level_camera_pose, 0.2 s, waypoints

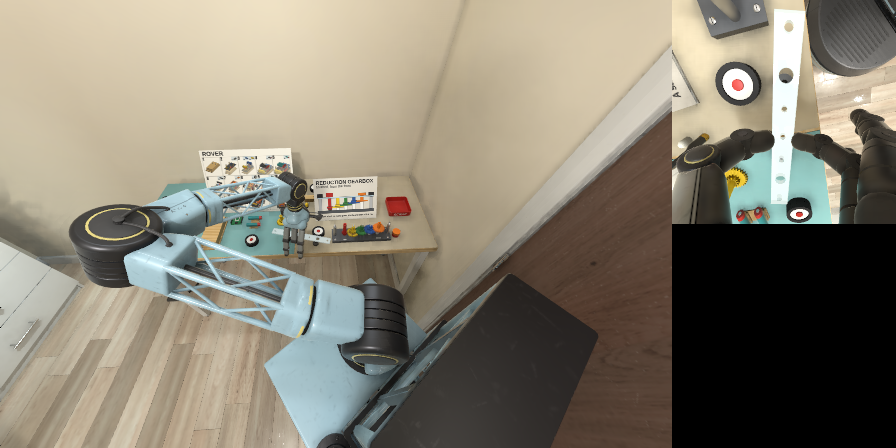R -154 783 592, -1 100 -1, -22 -1 -98, 20, tips 0 -24 159, 30 95 176, 0 19 161, -30 95 176. Base. Camera 1635, 0 77 64, 100 0 0
R462696398499600499478499402020t500500500i500500500m500500500r500500500 B500500500

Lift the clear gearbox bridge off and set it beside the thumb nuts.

R462700398499600499478499402005t500510495i500501500m500485493
